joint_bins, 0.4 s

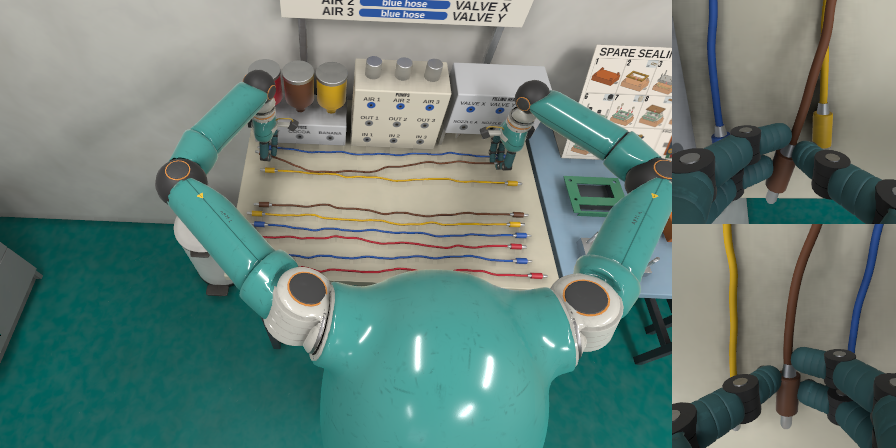R joints 103 66 -75 86 94 -87 39, 573 -261 45, 1 -2 -100, 100 5 1, 7, tips 0 -10 143, 12 13 145, -12 15 145. L joints 98 74 -71 79 94 -87 23, 583 360 47, 3 2 -100, -100 9 -3, 5, tips 0 14 144, 12 -4 146, -12 -14 146. Torso joints 413. Base. Camera -169 184 951, 51 -1 -86, 2 -100 2

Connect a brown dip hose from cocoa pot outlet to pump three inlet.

135 126 132 150 129 121 100 0 128 125 130 128 130 130 128 131 130 130 139 134 154 131 121 91 0 128 127 127 128 129 127 128 128 128 128 128 128 128
